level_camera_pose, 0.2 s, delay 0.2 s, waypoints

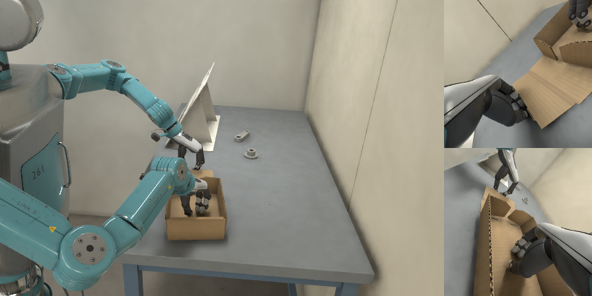R -45 599 862, 5 100 7, 56 -9 82, 21, tips 16 29 124, 21 65 126, 4 65 126. L -79 603 1120, 0 100 0, -100 0 1, 9, tips 14 -35 124, 21 -59 125, 4 -59 125. Base. Camera 618, 2 42 91, 100 -5 0
R489650466505600507556491582021t500500500i500500500m500500500 L480651530500600500400500501009t500500500i500500500m500500500 B500500500

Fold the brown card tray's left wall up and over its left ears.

R489653466505600507556491582020t502500501 L481651529502597477400502501010t501501500i501500500 B500501500
